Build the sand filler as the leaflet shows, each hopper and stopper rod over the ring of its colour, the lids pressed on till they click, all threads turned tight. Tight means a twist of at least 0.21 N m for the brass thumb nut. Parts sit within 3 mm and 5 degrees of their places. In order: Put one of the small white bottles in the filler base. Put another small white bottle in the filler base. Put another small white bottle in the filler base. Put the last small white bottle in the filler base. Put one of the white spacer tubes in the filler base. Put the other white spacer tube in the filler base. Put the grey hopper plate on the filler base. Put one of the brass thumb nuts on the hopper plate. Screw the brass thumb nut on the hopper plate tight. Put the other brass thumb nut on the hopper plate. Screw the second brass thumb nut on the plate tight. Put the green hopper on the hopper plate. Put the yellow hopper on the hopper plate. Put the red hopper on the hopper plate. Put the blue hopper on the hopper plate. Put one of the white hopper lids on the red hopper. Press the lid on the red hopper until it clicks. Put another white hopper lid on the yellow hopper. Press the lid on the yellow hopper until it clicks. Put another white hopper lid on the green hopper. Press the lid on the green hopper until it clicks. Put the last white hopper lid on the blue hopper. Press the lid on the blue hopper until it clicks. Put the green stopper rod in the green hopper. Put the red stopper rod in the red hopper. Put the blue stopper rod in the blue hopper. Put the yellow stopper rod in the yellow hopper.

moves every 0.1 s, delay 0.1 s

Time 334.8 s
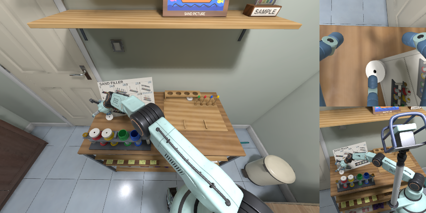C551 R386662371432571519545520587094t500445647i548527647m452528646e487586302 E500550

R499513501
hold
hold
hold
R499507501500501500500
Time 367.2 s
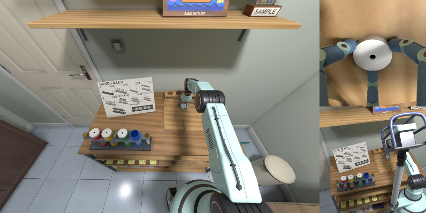C551 R555688406500600500428500431053t500465647i530517646m470517646e553588328 E500550

hold
R498493499
R495487495501501500500
R486484487501502500500
R476485478500504500500
R466482469499505500500
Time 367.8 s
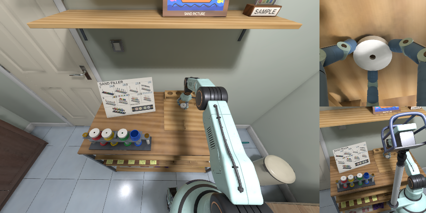C551 R552683404500600501427500432053t500465647i530517646m469518646e552580326 E500550

R460479463499506500500
R457478461499507500500
R456477460499507500500
R458478461499507500500
R457477460500507500500
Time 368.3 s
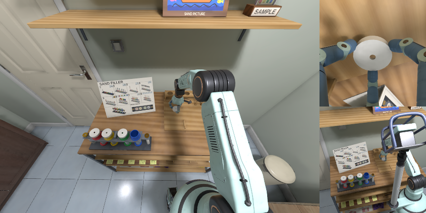C551 R531672385500600501419500441053t500465647i530517646m469518646e541555316 E500550

R456477459499507500500
R457477461499507500500
R457478461499507500500
R457478461499506501500
R457478461499506501500
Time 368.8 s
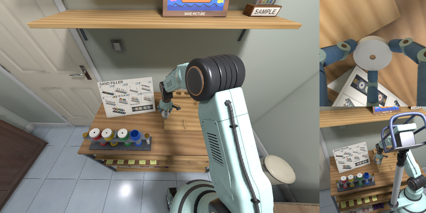C551 R507660363501600501412501452053t500465647i530517646m469518646e529538302 E500550

R456477460499507500500
R457477461499507500500
R457477462499507500500
R457477461499507501500
R457478461499507501500
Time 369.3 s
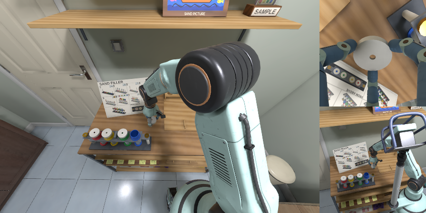C551 R483647341501600501407501464053t500465647i530517646m469518646e521528286 E500550

R460479463499506500500i495496499m506495498
R463482467499506500500
R470492474500505501500
R480505482500503501500
R489515491
